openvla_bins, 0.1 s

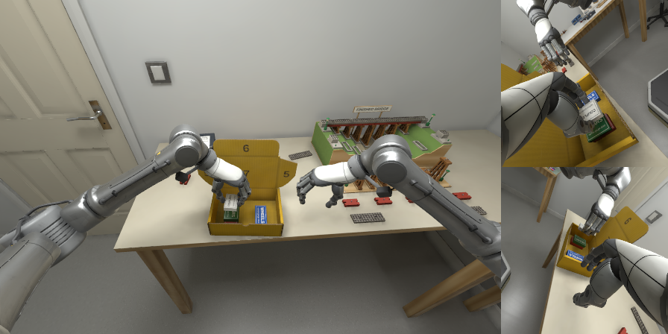R 196 103 626, -8 73 68, -96 -25 15, 59, tips 12 13 134, 25 88 136, 6 89 135, -11 89 131. L -59 103 652, -1 75 66, -100 -3 3, 35, tips 14 -24 134, 25 -75 135, 7 -75 136, -12 -73 131. Base. Camera 1479, 0 -75 -66

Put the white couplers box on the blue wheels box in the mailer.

128 128 128 128 128 128 146 128 128 128 128 128 128 128 128 128 128 128 128 150 128 128 128 125 125 50 128 128 128 128 128 128 128 128 128 128 128 128 128 128 128
